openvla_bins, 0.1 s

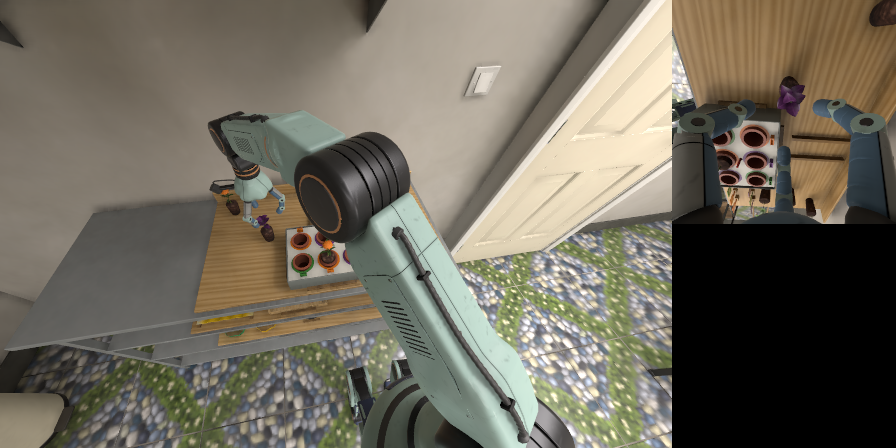R -217 -34 669, -1 62 79, 28 -75 59, 74, tips 0 -45 147, 39 23 147, -39 22 146. Base. Camera 668, 0 -61 -79

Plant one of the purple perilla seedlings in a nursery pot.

125 128 131 128 128 128 134 128 128 128 128 128 128 128 128 128 128 128 128
